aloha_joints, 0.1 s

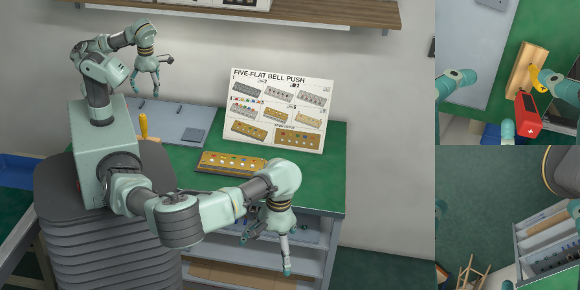R joints -17 118 19 109 -94 98 86, 383 -437 277, 0 0 -100, 0 100 0, 142, tips 0 -82 147, 71 41 147, -71 41 147. L joints 106 98 -73 131 -134 154 -99, 232 455 271, 1 -1 -100, 32 -95 1, 80, tips 0 48 147, 41 -24 146, -42 -24 147. Torso joints 353. Base. Camera -16 -1226 1254, 24 76 -60, 95 -30 0
[1.849, 1.715, -1.280, 2.284, -2.338, 2.679, -1.732, 0.56, 0.000, 0.048, 0.147, 0.041, -0.024, 0.146, -0.042, -0.024, 0.147, -0.296, 2.058, 0.335, 1.904, -1.649, 1.710, 1.503, 1.00, 0.000, -0.082, 0.147, 0.071, 0.041, 0.147, -0.071, 0.041, 0.147, 0.353, 0.000, 0.000, 0.000]

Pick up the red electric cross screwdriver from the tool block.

[1.600, 1.820, -1.075, 2.279, -2.259, 2.571, -2.161, 0.56, 0.000, 0.048, 0.147, 0.042, -0.024, 0.146, -0.042, -0.024, 0.147, -0.297, 2.059, 0.334, 1.903, -1.648, 1.708, 1.504, 1.00, 0.000, -0.082, 0.147, 0.071, 0.041, 0.147, -0.071, 0.041, 0.147, 0.354, 0.000, 0.000, -0.001]
